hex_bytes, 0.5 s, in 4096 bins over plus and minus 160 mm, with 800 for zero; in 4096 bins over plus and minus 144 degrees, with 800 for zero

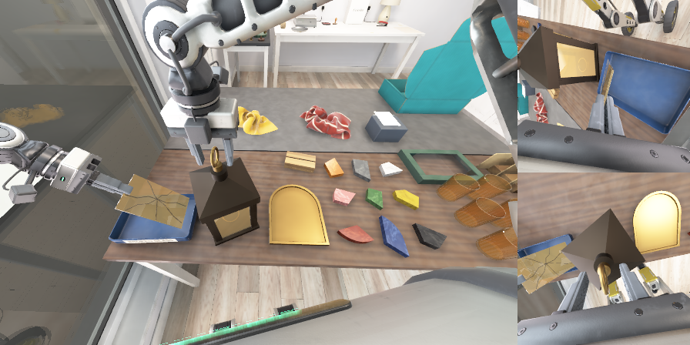R -92 260 253, 0 100 0, 100 0 -3, 51. L -337 365 244, 65 76 2, -76 65 -2, 2. Base. Head -11 50. Camera 1340, 0 77 64, 100 0 0

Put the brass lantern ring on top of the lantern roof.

7FE8047FF8017FE473794800800800800800800FFF800800800800800
